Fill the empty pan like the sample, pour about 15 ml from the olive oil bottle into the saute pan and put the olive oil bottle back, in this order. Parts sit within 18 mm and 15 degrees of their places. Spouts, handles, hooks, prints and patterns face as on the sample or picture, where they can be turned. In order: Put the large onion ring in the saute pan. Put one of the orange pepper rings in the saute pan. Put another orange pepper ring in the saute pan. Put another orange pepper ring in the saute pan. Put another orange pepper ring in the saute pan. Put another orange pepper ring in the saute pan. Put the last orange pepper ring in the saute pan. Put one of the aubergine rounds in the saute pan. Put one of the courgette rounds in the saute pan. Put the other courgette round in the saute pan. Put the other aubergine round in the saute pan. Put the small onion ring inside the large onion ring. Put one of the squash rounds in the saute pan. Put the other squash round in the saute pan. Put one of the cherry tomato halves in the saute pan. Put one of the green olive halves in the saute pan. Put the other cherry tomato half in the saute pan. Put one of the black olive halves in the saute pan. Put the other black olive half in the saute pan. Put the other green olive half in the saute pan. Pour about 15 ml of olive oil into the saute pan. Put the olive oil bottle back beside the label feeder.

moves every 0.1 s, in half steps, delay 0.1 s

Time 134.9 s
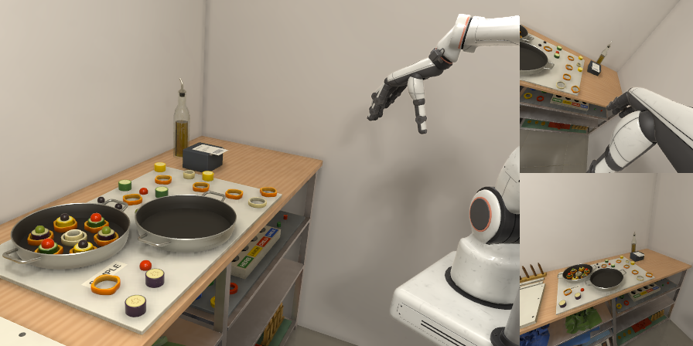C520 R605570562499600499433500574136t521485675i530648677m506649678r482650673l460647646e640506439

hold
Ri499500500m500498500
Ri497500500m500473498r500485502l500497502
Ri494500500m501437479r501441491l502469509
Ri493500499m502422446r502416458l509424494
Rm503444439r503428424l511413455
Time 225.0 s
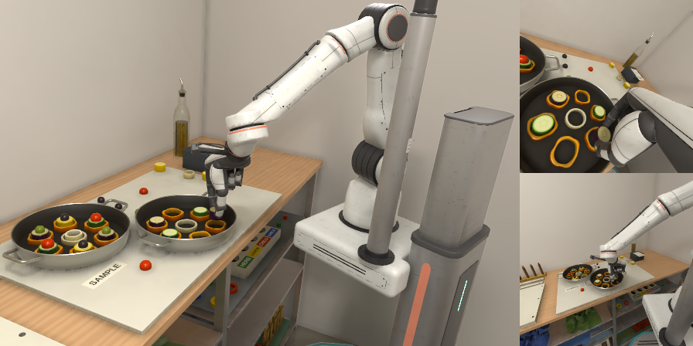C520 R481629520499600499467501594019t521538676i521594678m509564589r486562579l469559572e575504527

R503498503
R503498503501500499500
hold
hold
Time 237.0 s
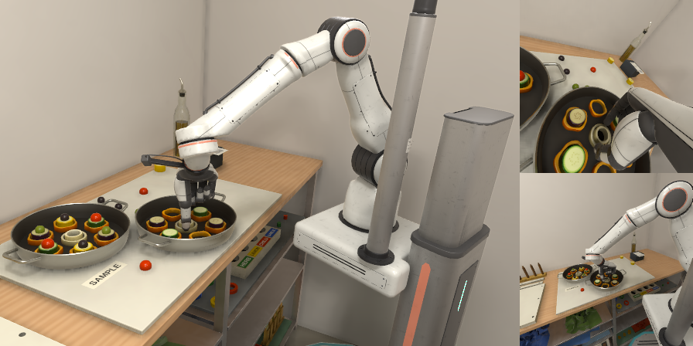C520 R462637518500600500488500599027t521533676i521601678m509561599r486558587l469557578e550514518

R493454527m500500503r500500503l501500502
R480450559500502500500m499500503r500500503l501500502
R472460585r500500503l501500502
R468472592500502500500r500499502l500500502
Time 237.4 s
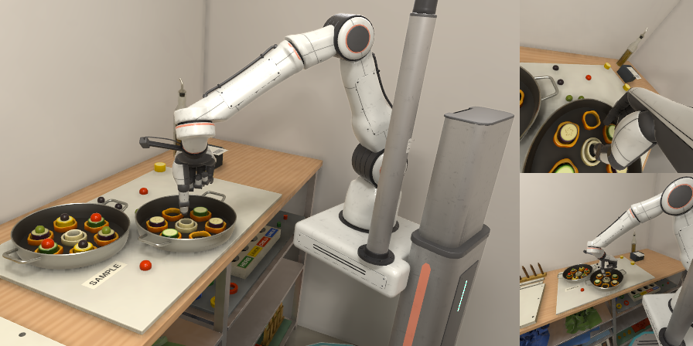C520 R458627526500600499489501599027t521532676i521601678m509561604r486558592l469557582e553512522

R468482595501504501500m500501501r500499502
R466490596l501499501
R465494601503502500500l501499501
R465496601503502500500
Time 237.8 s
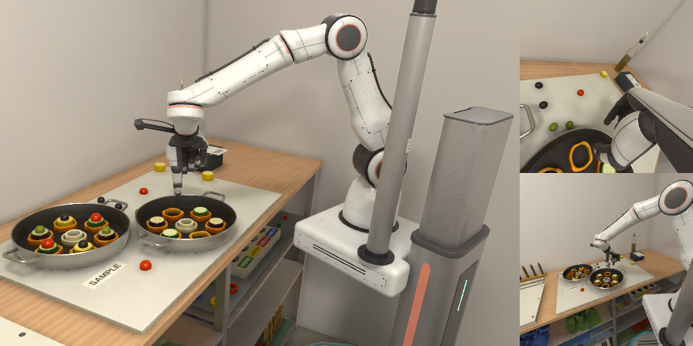C520 R452624544500600499490501600028t521532676i521601678m509561605r486557594l469556584e551512528

R465498601501504501500
R466500596
R466498599503502503500
R466498596503502503500
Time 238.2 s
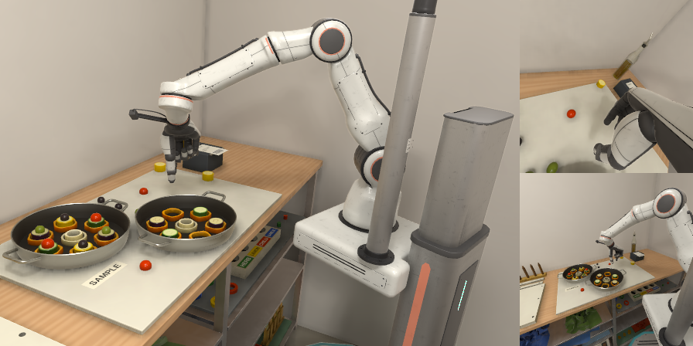C520 R442624569501600499492501600028t521532676i521601678m509562605r486557594l470556584e545515534

R466500596503504503500
R466500596
R466500599503502500500
R466500599503502500500
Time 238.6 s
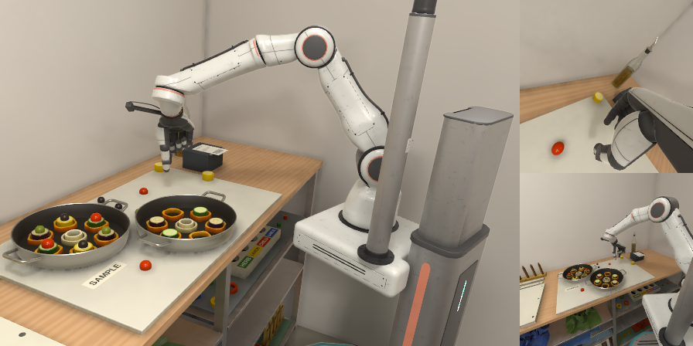C520 R434624590500600499494501600028t521532676i521601678m509562605r486557594l470556584e538520542

R465502598503504503500
R465504598
R466512596
R468522592501502501500
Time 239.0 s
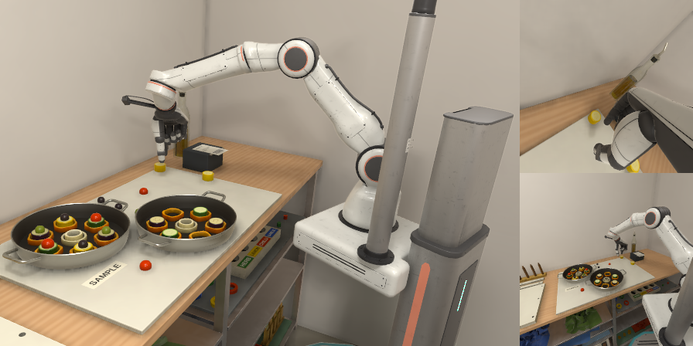C520 R426625611501600499496501600028t521532676i521601678m509562605r486557594l470556584e529529551

R475528574
R486532542503502503500
R493524518
hold
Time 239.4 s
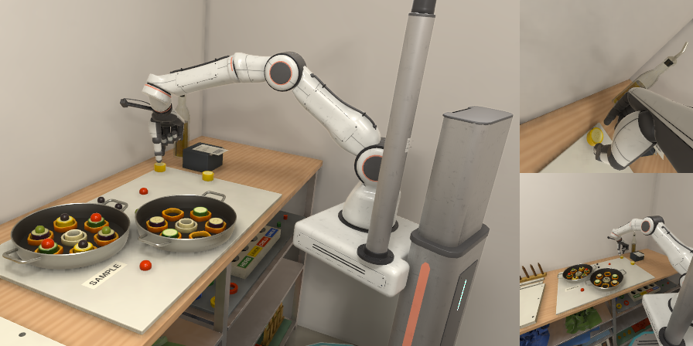C520 R421631625501600499498501600028t521532676i521601678m509562605r486557594l470556584e522539558

hold
hold
R503500500
hold
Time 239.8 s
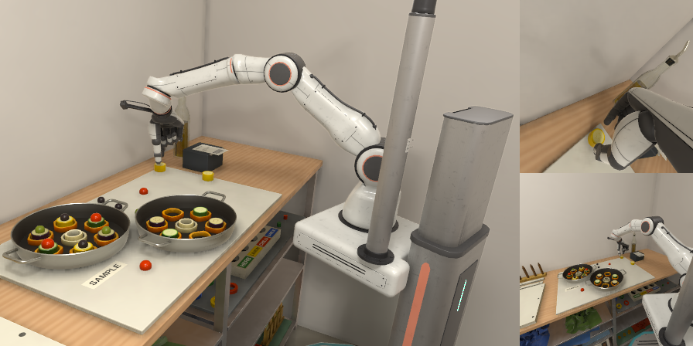C520 R421632625500600500498500600028t521532676i521601678m509562605r486557594l470556584e521540559

R504500499
hold
hold
hold
R503514500
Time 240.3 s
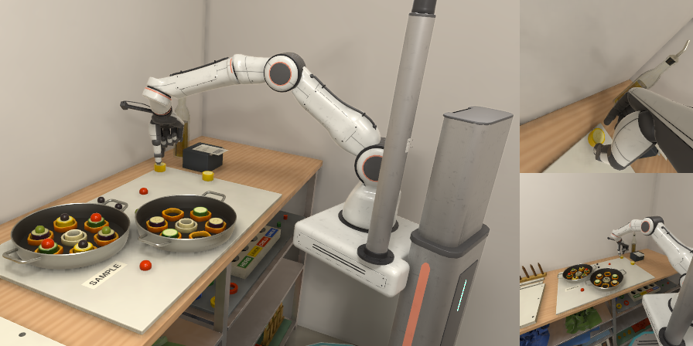C520 R421632625500600500498500600028t521532676i521601678m509562605r486557594l470556584e521540558

R504528499
R504530499
R501518499t501502500i500498500
R501510499t501507500i500492500
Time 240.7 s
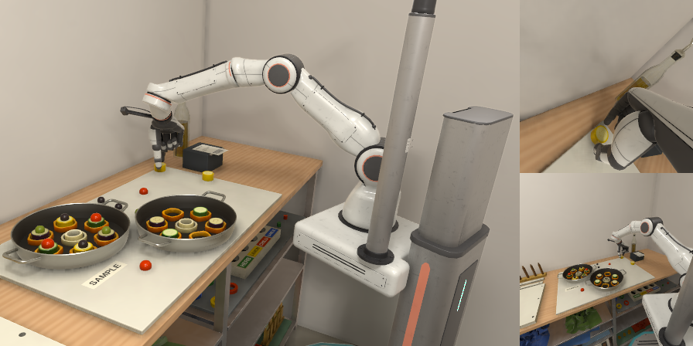C520 R421637625500600500498500600028t521532676i521601678m509562605r486557594l470556584e521541559

R503504500t501500500i500499500
Rt500503500i500496499m500500499r500500498l500500499
R503498500t501507499i501492498m500500495r500500496l501500496
Rt501511498i501490498r500500496
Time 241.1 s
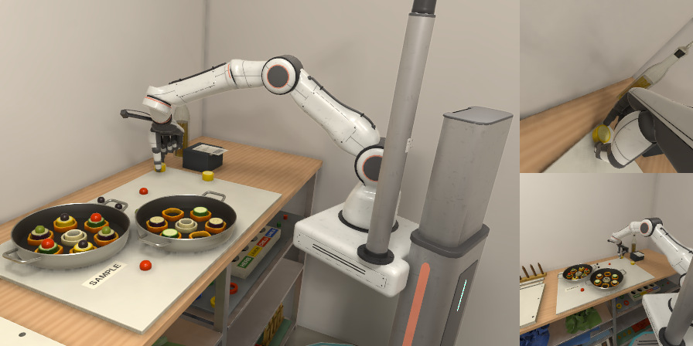C520 R421639625500600500498500600023t521535676i522598678m509562605r486557594l470556584e520542559

Rm500500495r500500496l501501496
Rm500500496r500500496l501501496
Rm500500496r500500496
Rt500507499m500500496r500501496l500501497
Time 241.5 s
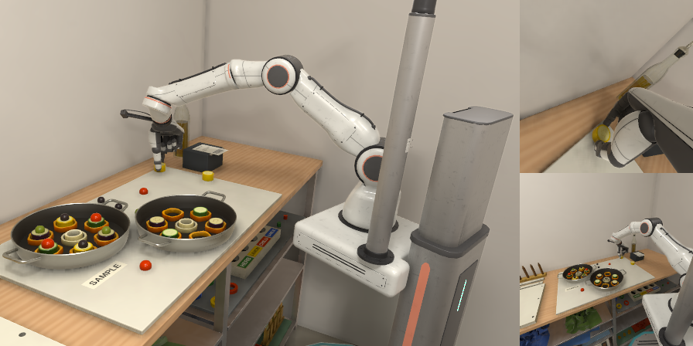C520 R421639625500600500498500600019t522538676i522595677m509562599r486557588l470557579e520542559

Rm500500496r500501496l500501497
Rm500500496r500501496l500501497
Rt501508498i501492498m500500496r499501496l500501497
hold
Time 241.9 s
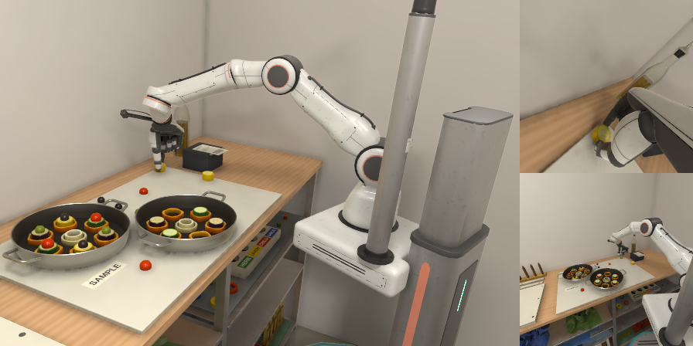C520 R421639625500600500498500600019t522538676i522595677m509562594r486558584l470558575e520542559

R503496500m500501497r499502498l500501498
hold
hold
R504476499499504501500t500508499i501492499m500501499r500502499
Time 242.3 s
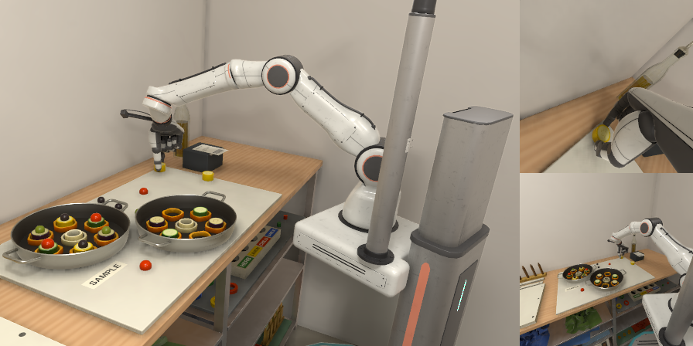C520 R421639625500600500498500600019t522538676i522595677m509563589r486559580l469559572e520542559

R507452490499508501500
R515434462500516500500
R524434431500522500500
R528446407500526500500
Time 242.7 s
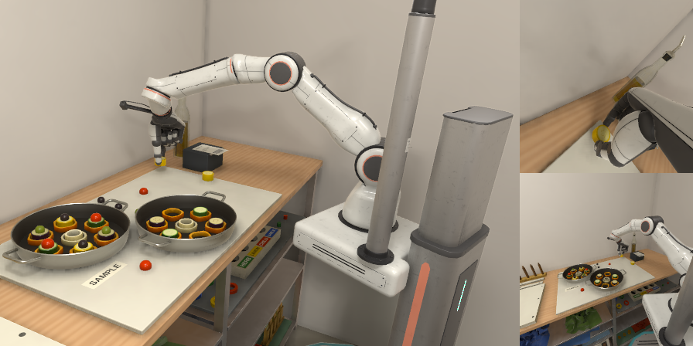C520 R423631621499600500504500600020t521538676i522595678m509564589r486561580l469559572e522538557

R534462398500526497500
R534480395499524496500
R535488391497526497500
R536494392499526499500
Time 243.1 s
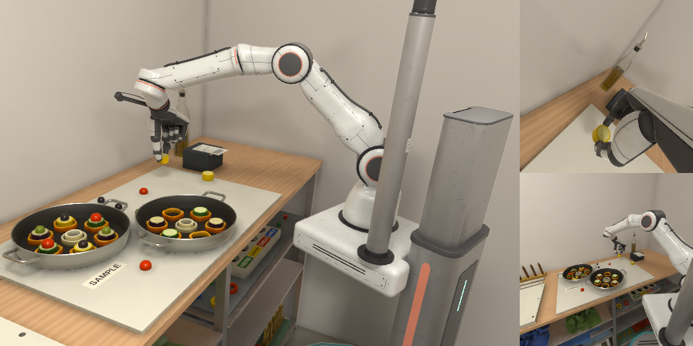C520 R428622603499600501521500598020t521538676i522595678m509564589r486561580l469559572e525531547

R536496390499526499500
R535498391497526497500
R536500392497526497500
R535500391497524497500
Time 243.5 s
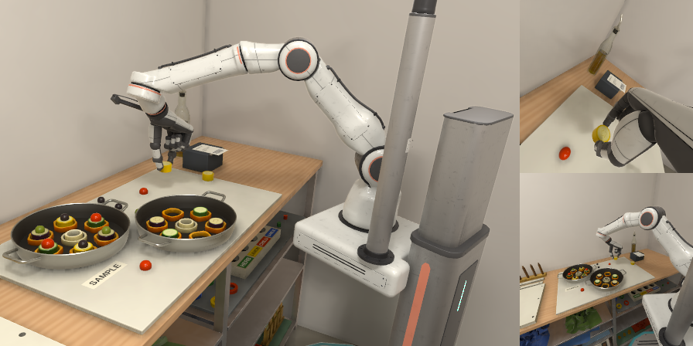C520 R436621577499600501542500591020t521538676i522595678m509564589r486561580l469559572e527528538

R535500391497524497500
R536502390497526497500
R538504391497526497500
R535514397496526499500
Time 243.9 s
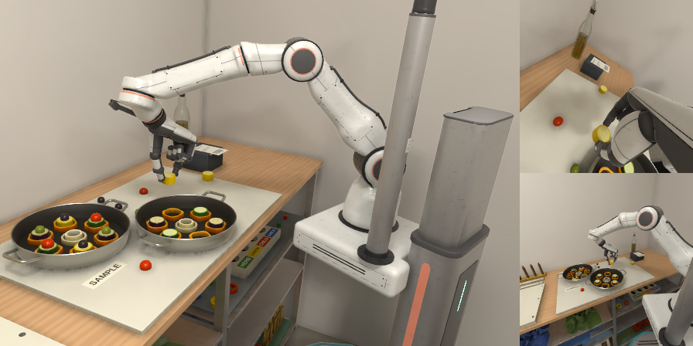C520 R442621556499600501556500583020t521538676i522595678m509564589r486561580l469559572e528527530

R532526405496524499500
R524534433497518497500
R513534467499512499500
R507522490
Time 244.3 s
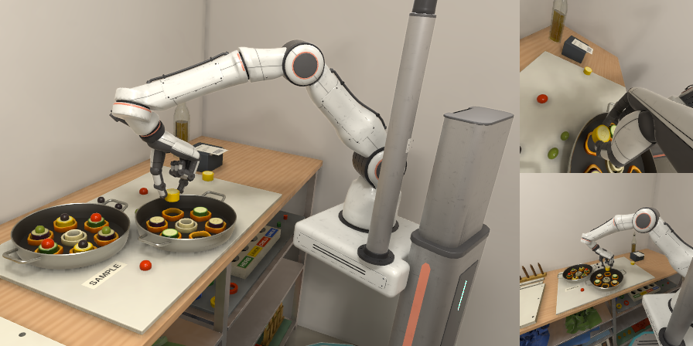C520 R449625535499600501570500571020t521538676i522595678m509564589r486561580l469559572e527529524

hold
hold
hold
R503512500
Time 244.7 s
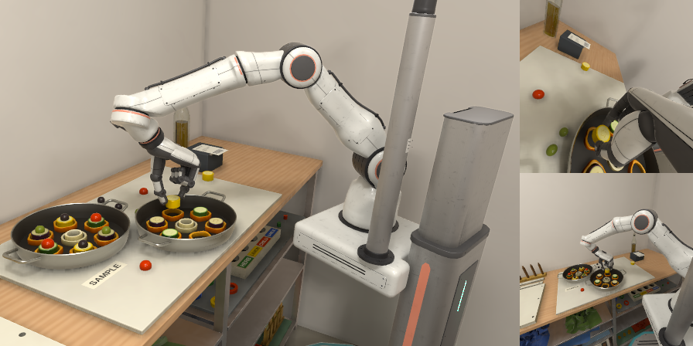C520 R450628533500600501573500569020t521538676i522595678m509564589r486561580l469559572e526530523

R503526500
R504528501
R503520500
R503514500
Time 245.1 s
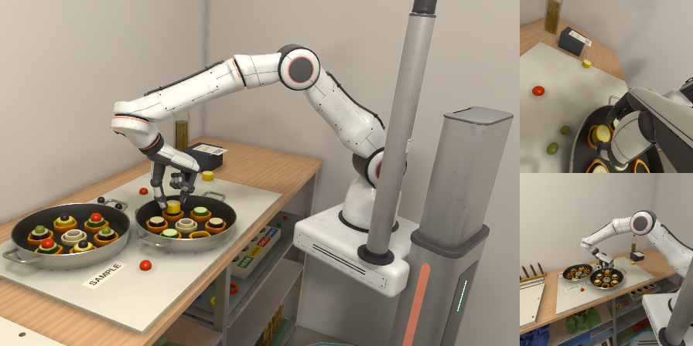C520 R450633533500600500573500569020t521538676i522595678m509564589r486561580l469559572e525532523

R503512500t501506499i500494499
R503508500t500502500i500498500
Rt500499500i500501500
R503500500t500499500
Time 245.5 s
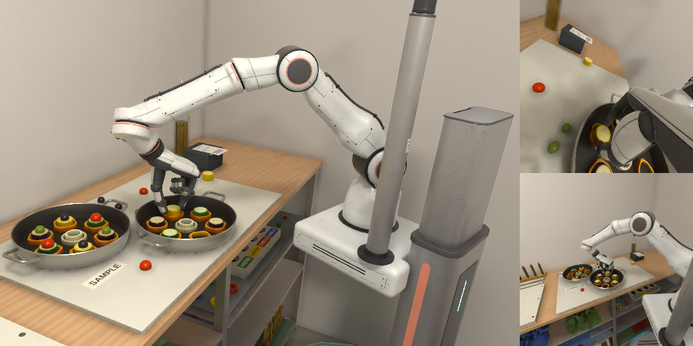C520 R450636533500600500573500569020t521538677i522595678m509564589r486561580l469559572e524532523

Rt500498500i500502500
Rt500498500i500502500
Rt500496500i500504500
Ri500503500m500499505r500498503l500499502
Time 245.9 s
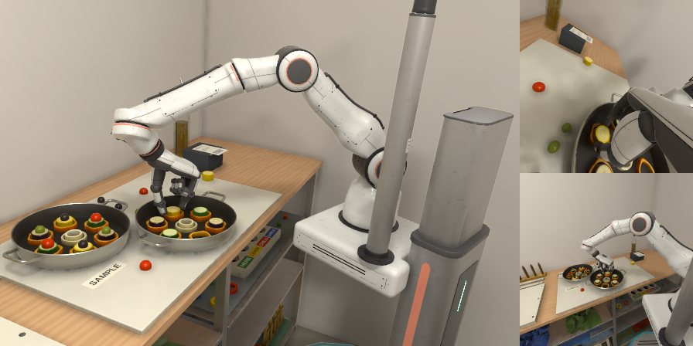C520 R450636533500600500573500569024t521536677i522597678m509564589r486561580l469559572e524533523

Rm500498510r500499505l501497508
R501494501m500497511r500496507l500499506
R503478506m500499510r500498508l500499504
R506462514m500500503r500499507l501498504
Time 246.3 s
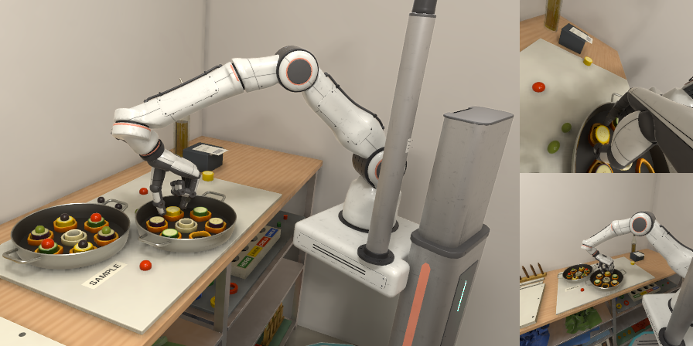C520 R450636533500600500573500569027t521532677i522600678m509562596r486559584l469557577e524532523

R513452544m500500503r500500506l502498504
R519454575m500501503r500500503l501499504
R522464595m500500503r500500502
R523478599m500501503l500500502
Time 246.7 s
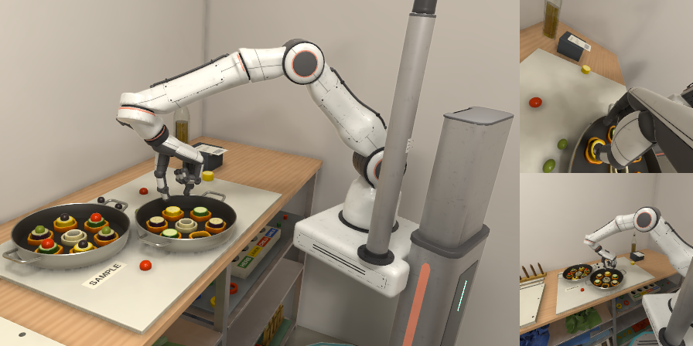C520 R452627542499600500573501569027t521532677i522601678m509561603r486557593l470555582e529527527

R523488602
R524492603
R524494600501502499500
R524496600
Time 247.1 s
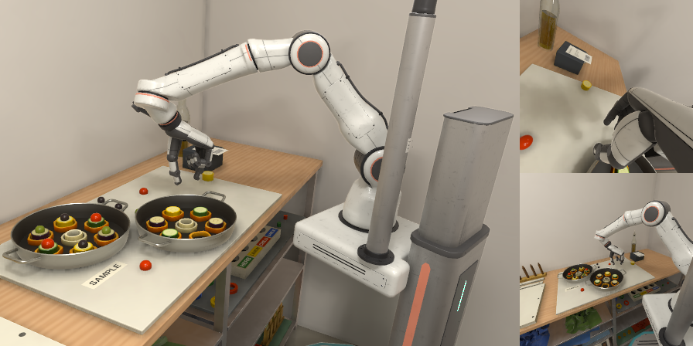C520 R456624564499600499573501569027t521532677i522601678m509562606r486557594l470555584e533523536

R523498602
R524500603
R524504603
R524508603
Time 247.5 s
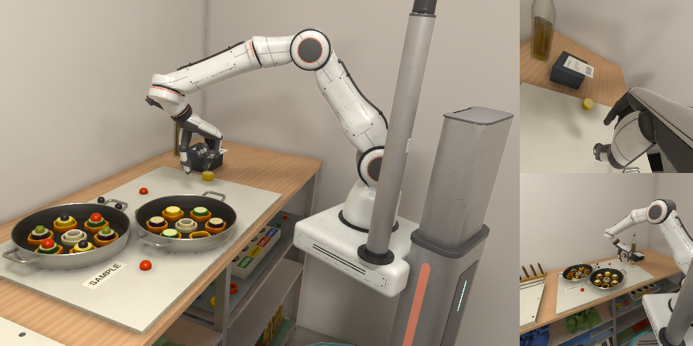C520 R461624586500600499573501568027t521532677i522601678m509562606r486557594l470555584e535522544

R524516597
R522524589
R516530561
R509530531
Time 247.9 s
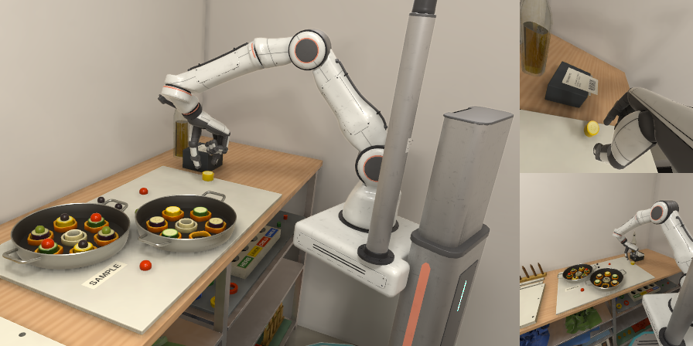C520 R465627605500600499573501568027t521532677i522601678m509562606r486557594l470555584e536523552

R504516510
R503504503
hold
hold
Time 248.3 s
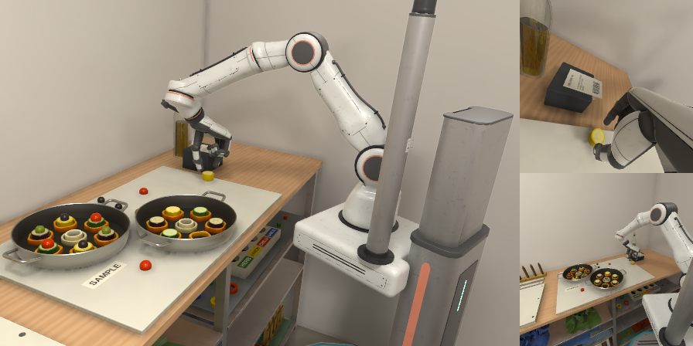C520 R466632612500600499573500568027t521532677i522601678m509562606r486557594l470555584e535525554

R501514499
R501528499
R501530499
R503520500t500503500i499497500
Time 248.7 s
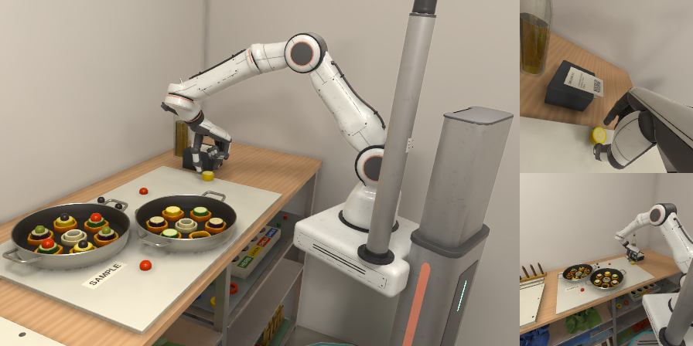C520 R466635611500600500573500568027t521532677i522601678m509562606r486557594l470555584e533526554

R503510500t500509500i499492500
R503506500t500502500i500498500
Rt501506499i501494499m500500498r500500498l500501499
Rt501509498i501491498m500499495r500500496l501501496
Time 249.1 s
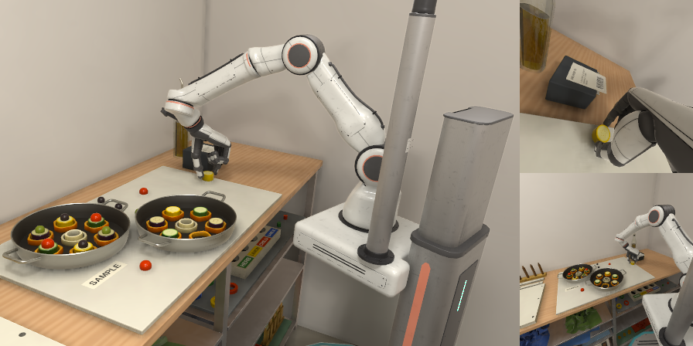C520 R466638611500600500573500568020t521537677i521597678m509562606r486557594l470555584e532527555

Rt501510498i501490498r500500496
Rm500500495r500500496l501501496
Rt500510498i501491498m500500495r500500496l501501496
Rr500500496
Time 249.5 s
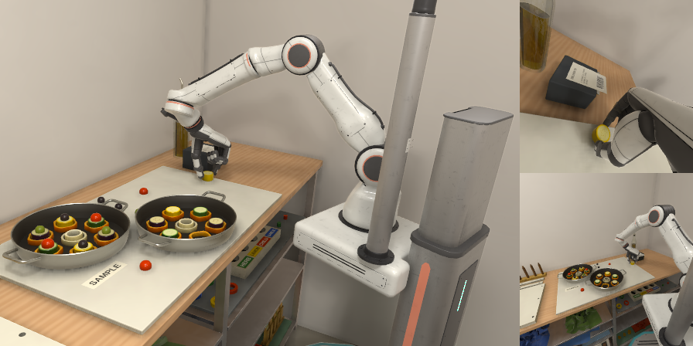C520 R466639611500600500573500568019t521538676i522595678m509561601r486557589l470556580e532527555

Rm500500496r500501496l500501497
Rm500500496r500501496l500501497
R503494500
R503478497m500500496r499501496l500501497
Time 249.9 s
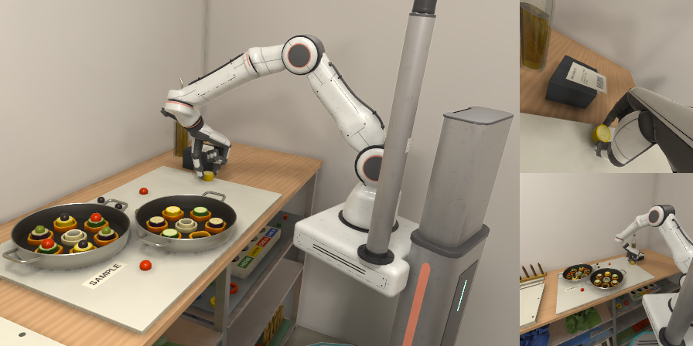C520 R466639611500600500573500568019t521538676i522595678m510561595r486558584l470558576e532527555

R503460492
R506442466m500501497r499501497l500501498
R507436439m500502498r500502498l500501499
R508446418
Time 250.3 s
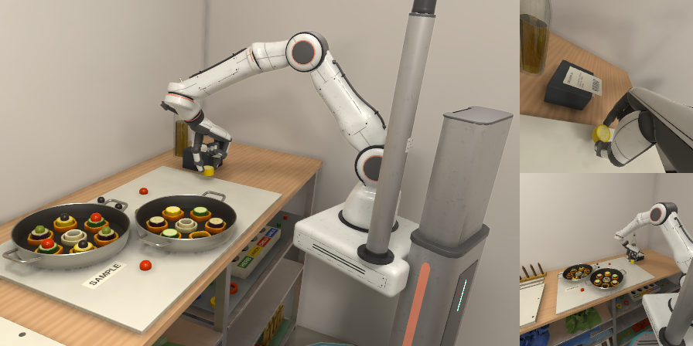C520 R466631608500600500573501568019t521538676i521595678m510562591r486559581l469559573e535523552

R508464407
R508476398
R510486397
R511492398
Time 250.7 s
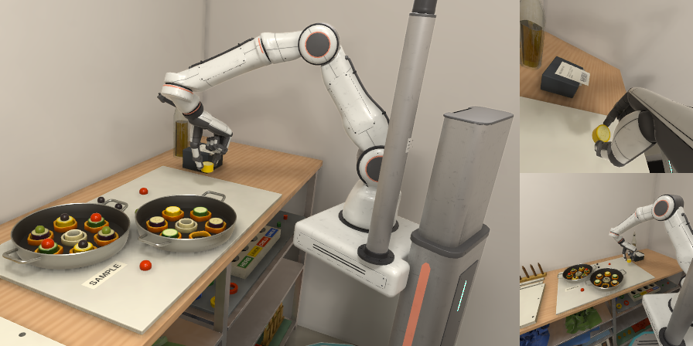C520 R467623591499600500573500568019t521538676i521595678m510563590r486560579l469560572e541518544

R510494400
R510498397
R508498398
R508500395
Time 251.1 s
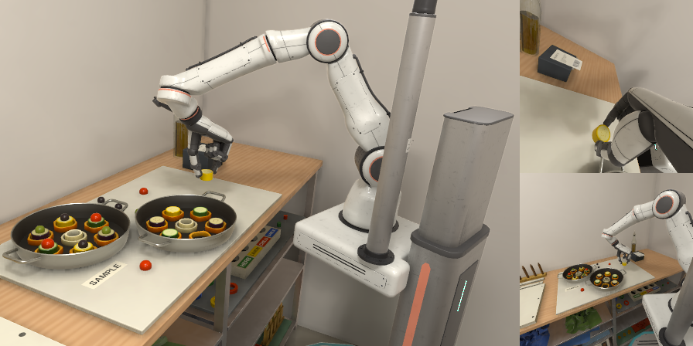C520 R469621567500600501573500568019t521538676i521595678m510563590r486560579l469560572e544516536

R508500398
R510500397
R508498398
R508500398
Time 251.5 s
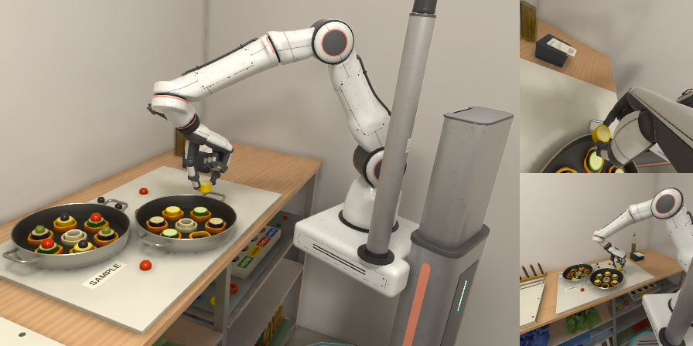C520 R470621547500600501573499568019t521538676i521595678m510563590r486560579l469560572e544515529

R510502400
R508504398
R507506400
R508516404
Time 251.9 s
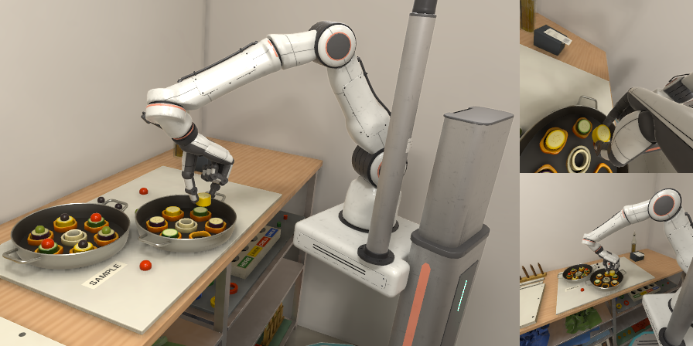C520 R472621521500600501573499568019t521538676i521595678m510563590r486560579l469560572e543517521

R507524411
R504530439
R503528469
R501516490
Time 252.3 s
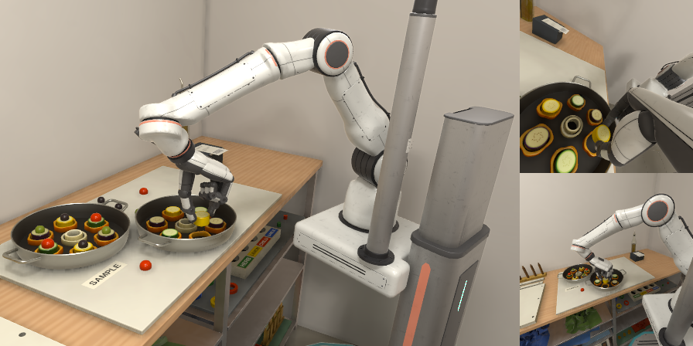C520 R474626503500600502573499568019t521538676i521595678m510563590r486560579l469560572e540521513

hold
R501500501
hold
hold
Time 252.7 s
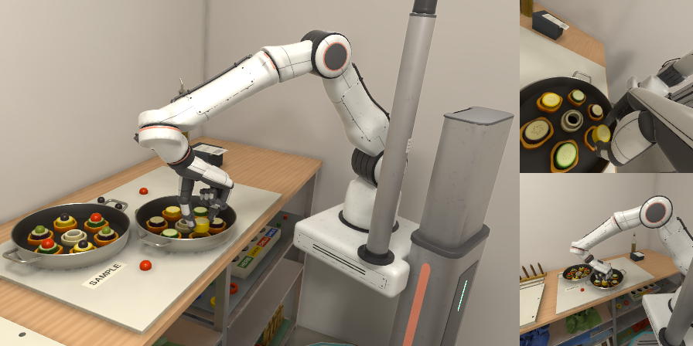C520 R474628501500600501573499568019t521538676i521595678m510563590r486560579l469560572e539522513

R501498501499500501500
R501506501
R501518504
R501526504
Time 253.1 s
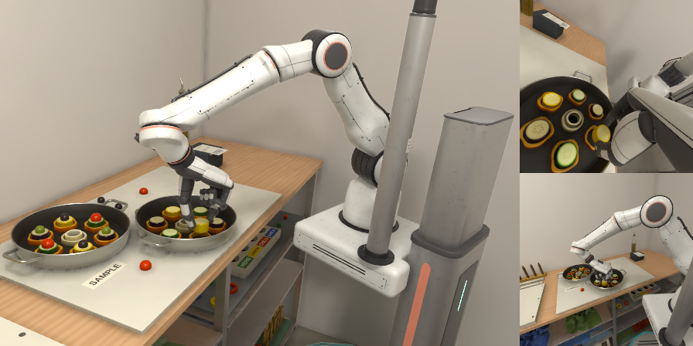C520 R474629501500600500573500568019t521538676i521595678m510563590r486560579l469560572e539521513

R501522501
R503518500
R501514501
R501510501t501505499i501495499
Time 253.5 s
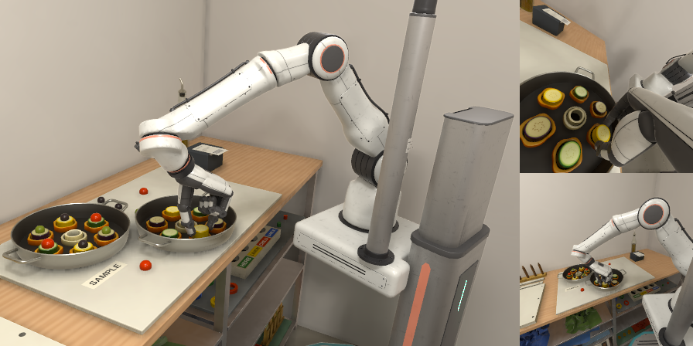C520 R474634502500600500573500568019t521538676i521595678m510563590r486560579l469560572e538523512

R501506501t501500500i500499500
Rt500499500i500501500
Rt500498500i500502500
Rt499498500i500502500
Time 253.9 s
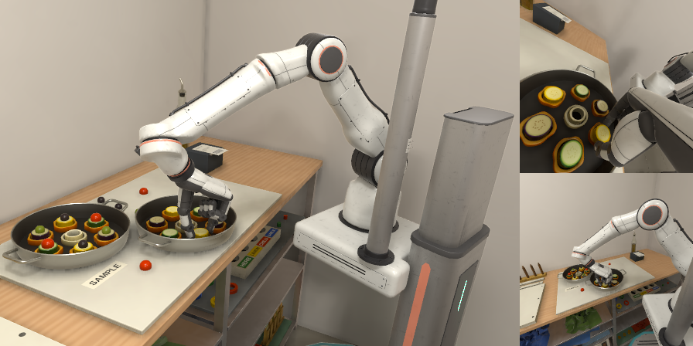C520 R474636502500600500573500568021t521537677i521596678m510563590r486560579l469560572e537523512

Rt500497500i500503500
Rt500496500i500503500m500499503r500499502l500499502
Rm500499508r500499505l501497504
Rm499499508r500498505l501497508
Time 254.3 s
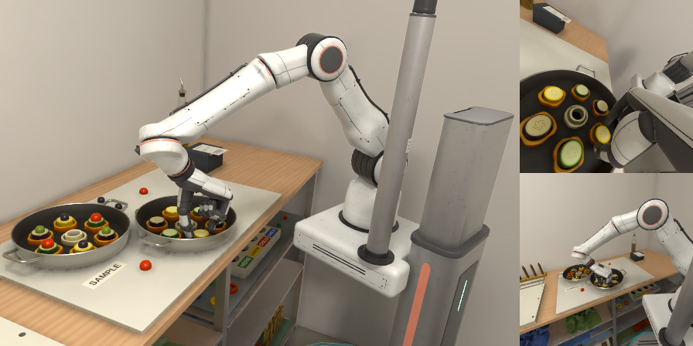C520 R474636502500600500573500568026t521534677i521599678m510563590r486560580l469559573e537523512

Ri500501500m499500509r500498509l501498505
Rm500500503
Rm500500503r500499506l500500502
R501500501m500500503l500500502
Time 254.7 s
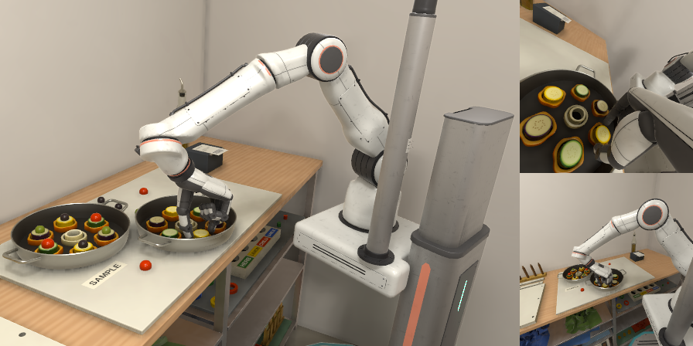C520 R474636502500600500573500568028t521532677i521601678m509562600r486557589l469556579e537523512

Rm500499505r500500503l500500502
Rm500500503l501500502
Rm500500503l501500502
R501494501l501500502
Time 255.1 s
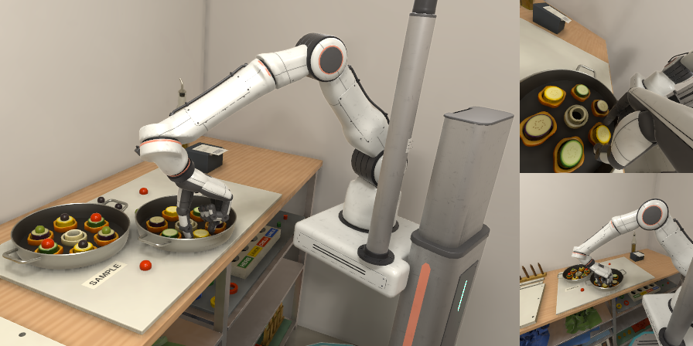C520 R473636502500600500573500568028t521532677i521601678m509561604r486557593l469556582e537524512

R501478501
R501462501l500499502
R503450503m500501500
R503448503
